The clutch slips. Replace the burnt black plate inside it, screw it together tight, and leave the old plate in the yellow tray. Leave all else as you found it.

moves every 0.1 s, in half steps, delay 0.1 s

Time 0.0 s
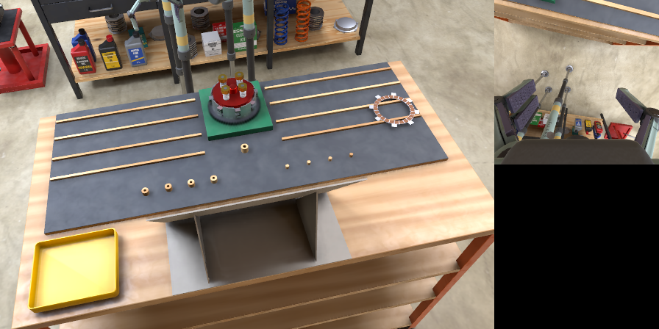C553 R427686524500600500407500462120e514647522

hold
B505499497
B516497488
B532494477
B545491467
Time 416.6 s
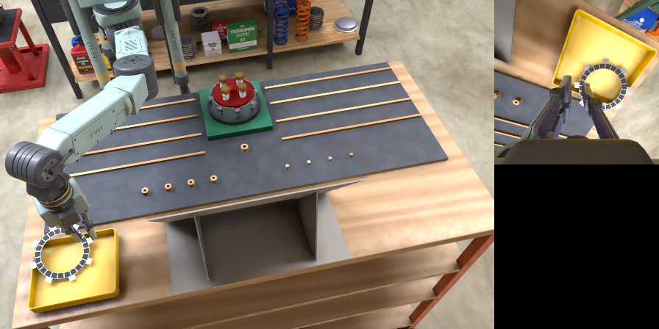C553 R403704357500600501417500444016e428667440

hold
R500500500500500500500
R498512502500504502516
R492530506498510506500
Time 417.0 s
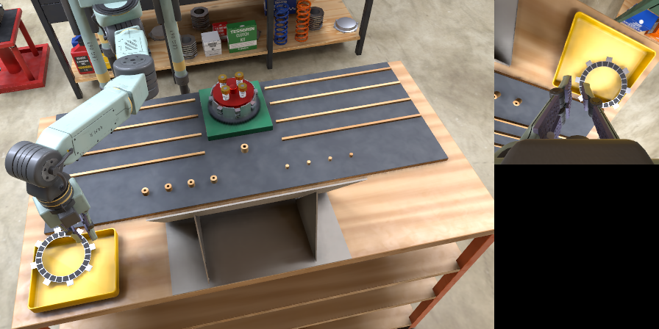C553 R403705357500600500417500445018e429667441

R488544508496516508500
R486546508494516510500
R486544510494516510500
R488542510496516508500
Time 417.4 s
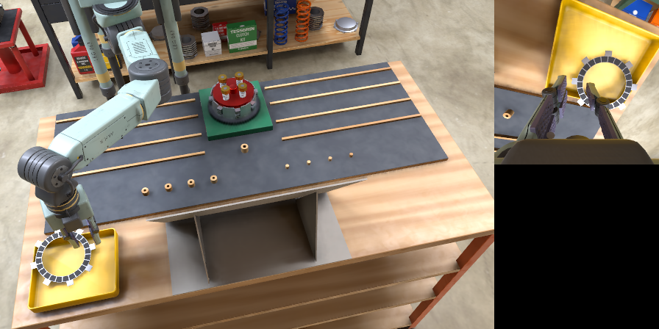C553 R400714359493600497411493455032e438673443

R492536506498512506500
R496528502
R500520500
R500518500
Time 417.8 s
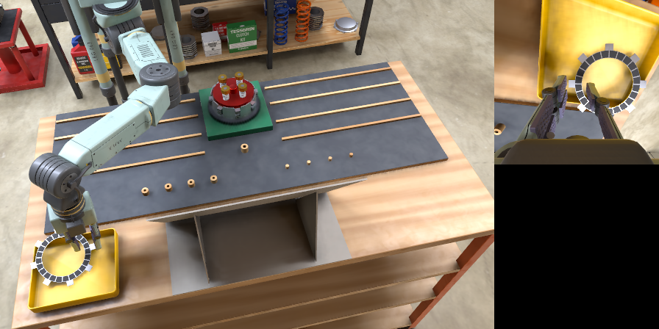C553 R399720360491599496409490460032e441677443

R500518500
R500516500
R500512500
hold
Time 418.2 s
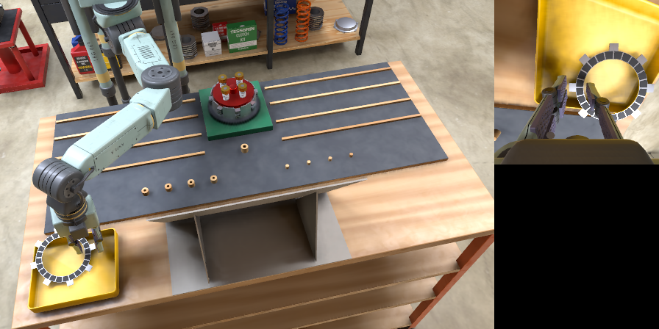C553 R399723360491599496409490459032e441679443

R500502500
R500500500498500500484
hold
R500500500500500500500
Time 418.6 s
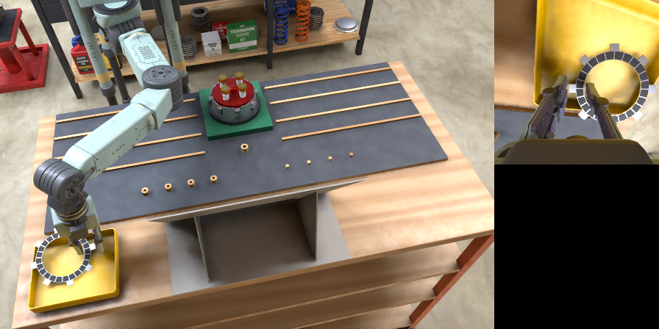C553 R399724360491599495409490459025e442679444

hold
hold
hold
R500500500500500500490
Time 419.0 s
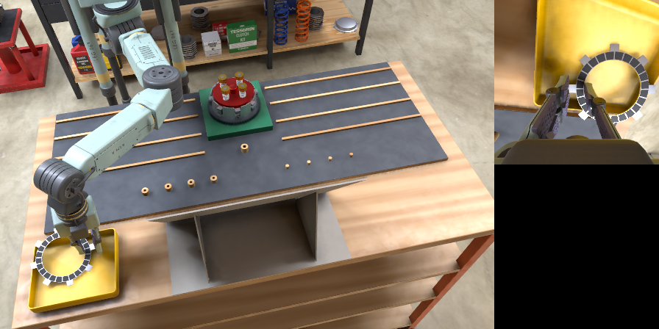C553 R399724360491599495409490459024e442679444

hold
hold
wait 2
R502494498
R504488494
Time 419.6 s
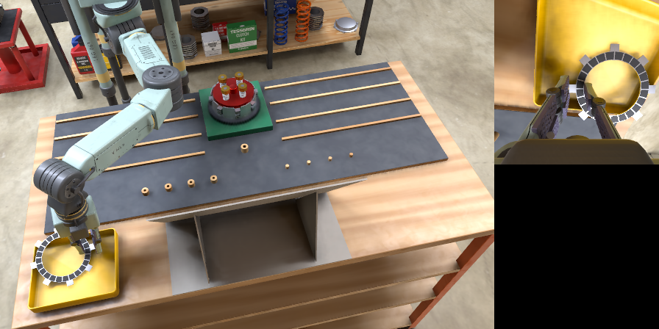C553 R399723360491599496409490459024e442679443

R508488488
R512496482
R516500478
R514500476
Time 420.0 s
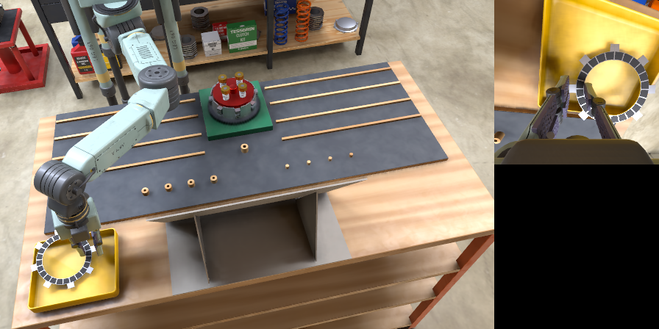C553 R401722357491599496409490459024e440678443

R514500476
R514500478
R508500486
R504500496
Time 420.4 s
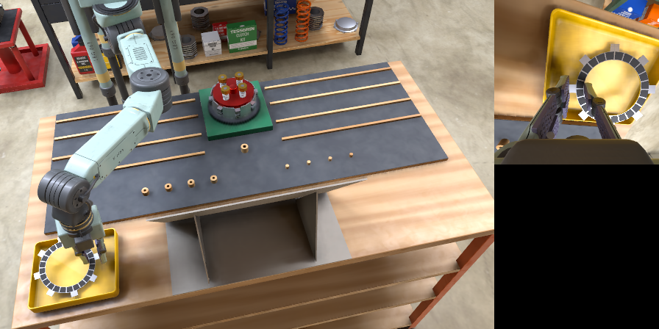C553 R404722352491599496409490459024e434678440

hold
hold
hold
R500502500502500498500
R500506500502500496500
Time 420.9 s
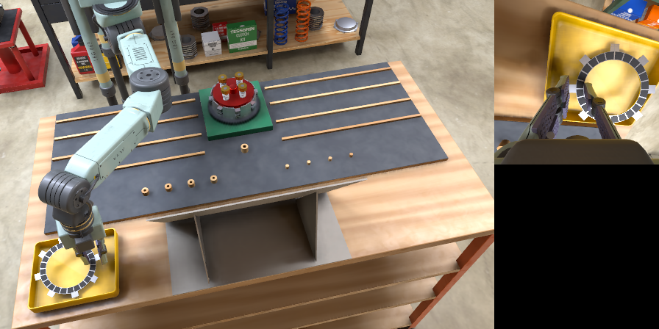C553 R405722352491599496409490459024e434678440

R500506500502500496500
R500506500502500494500
R500506500502500494500
R500508500502500494500
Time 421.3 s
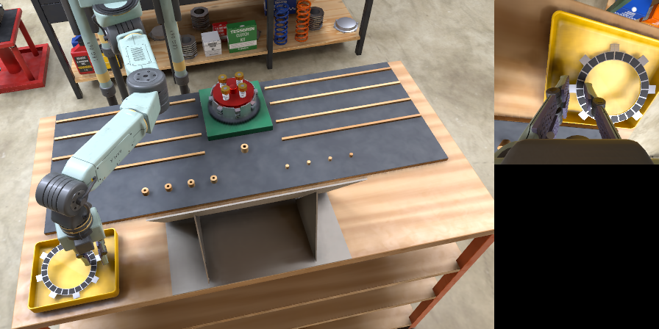C553 R405723352494600497409493459024e433678440

R502510500504500496500
R502512500504500494500
R502512502504500494500
R500510502504500494500
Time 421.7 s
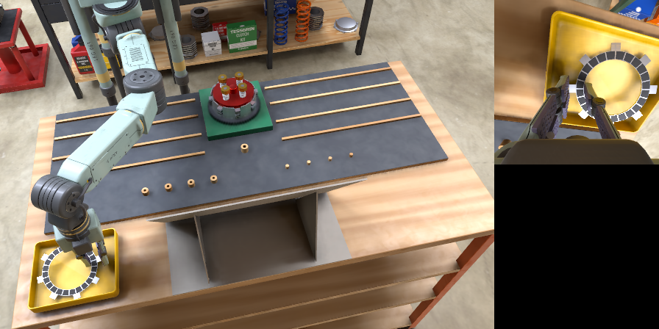C553 R405724352497600498409497460024e431678439

hold
hold
hold
R500502500502500500510
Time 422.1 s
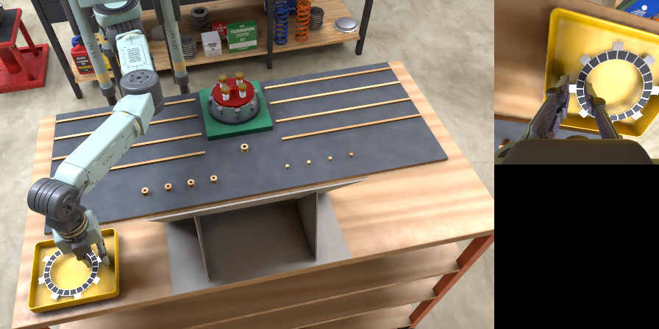C553 R405725352500600499409500460024e430678438

R500502500502500500509
hold
hold
R500490500
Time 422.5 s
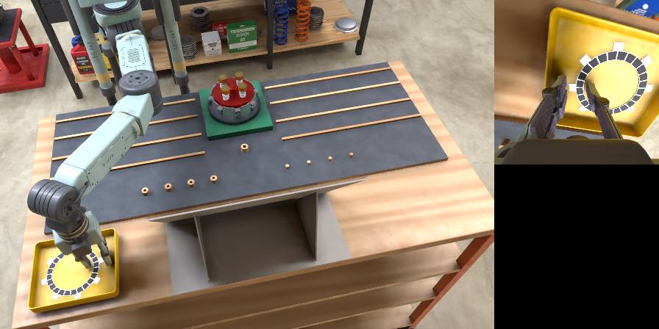C553 R405726352500600500409500460033e429678438

R500472500
R500450500
R500436502
R498434514
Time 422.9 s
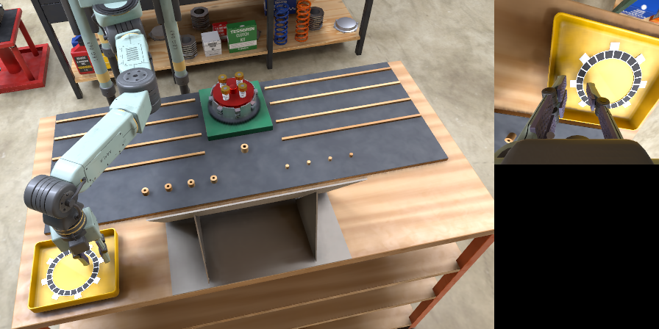C553 R405719352500600500409500460033e426673438

R493444534
R489462558
R484482584
R480496604
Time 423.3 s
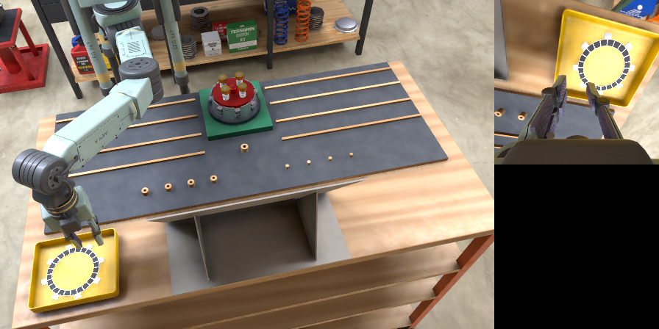C553 R403708361500600500409500460033e438669444

R478500614
R478494616e575480558
R478482618e561464559
R482466614502500502537e549462555
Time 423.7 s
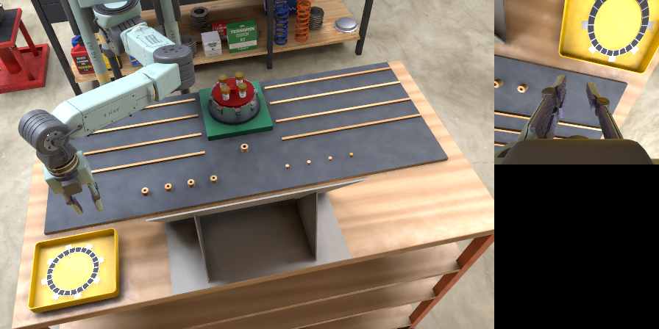C553 R399708382500600499409500460033e451667453

R486446608
R492428594
R496414578
R499408568
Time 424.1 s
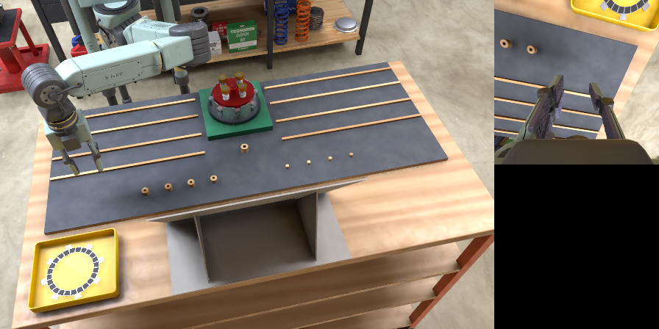C553 R396695405500600498409499460051e461656466

R501414556
R501430544
R501452528
R502472516
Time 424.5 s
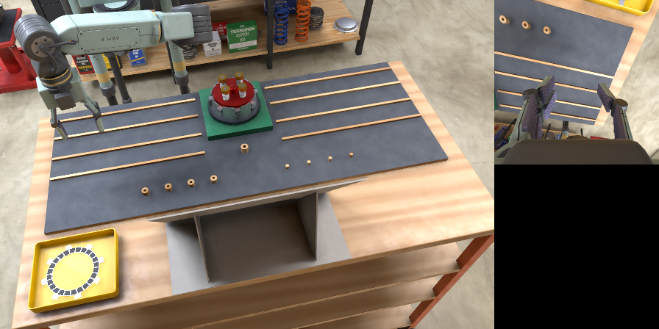C553 R396679416500600499409499460070e461650471

R500488506
hold
hold
hold
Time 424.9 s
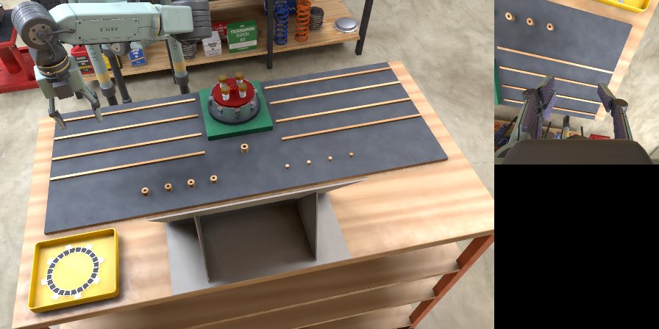C553 R396676418500600500409499460070e461649471

hold
hold
hold
hold
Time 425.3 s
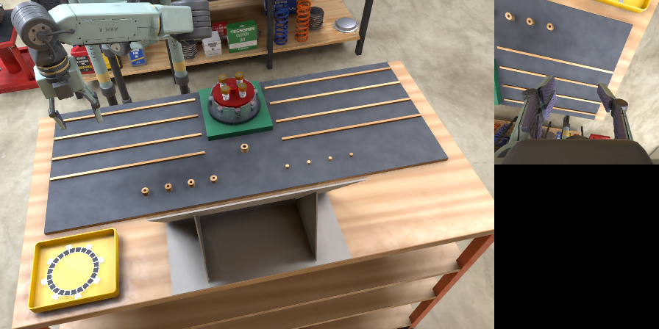C553 R396676418500600500409499460070e461649471

hold
hold
hold
hold
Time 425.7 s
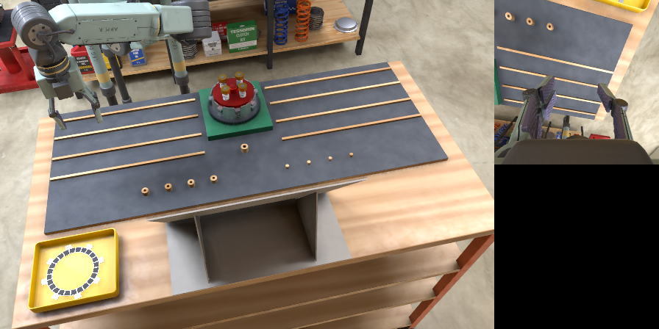C553 R396676418500600500409499460070e461649471

done
